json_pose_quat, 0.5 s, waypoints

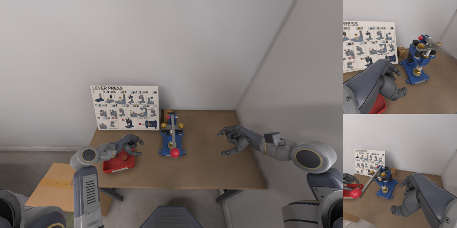R 355 -196 302, 0 64 -77, 100 -1 0, 40, tips 15 9 124, 15 85 125, 6 43 74, -10 40 66, -21 39 60. L 400 147 172, -1 -64 -76, -100 1 1, 23, tips 15 -21 124, 15 -73 125, 6 -44 75, -10 -40 66, -21 -39 60. Base. Head 0 49. Camera 110 -1 752, 66 0 -75, 0 -100 0
{"right": {"position": [0.355, -0.196, 0.302], "rotation": [0.241, -0.668, -0.661, -0.242], "gripper": 0.040, "thumb": [0.015, 0.009, 0.124], "index": [0.015, 0.085, 0.125], "middle": [0.006, 0.043, 0.074], "ring": [-0.010, 0.040, 0.066], "little": [-0.021, 0.039, 0.060]}, "left": {"position": [0.400, 0.147, 0.172], "rotation": [0.245, 0.663, -0.666, 0.240], "gripper": 0.023, "thumb": [0.015, -0.021, 0.124], "index": [0.015, -0.073, 0.125], "middle": [0.006, -0.044, 0.075], "ring": [-0.010, -0.040, 0.066], "little": [-0.021, -0.039, 0.060]}, "base": [0.000, 0.000, 0.000], "head": [0.001, 0.849]}

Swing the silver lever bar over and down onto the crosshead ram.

{"done": true}
